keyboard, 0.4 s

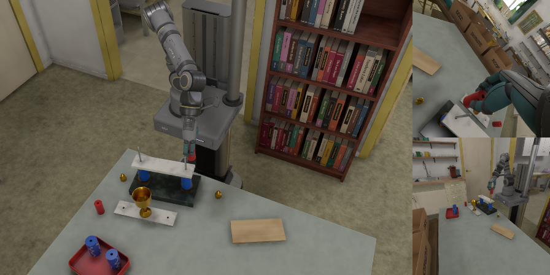R -46 898 794, 0 100 0, -18 0 -98, 18, tips 13 22 104, 17 53 105, 3 53 106. Base. Camera 1954, 0 73 69, 100 0 0

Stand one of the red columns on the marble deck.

> a13 f2 w12 e2 x15
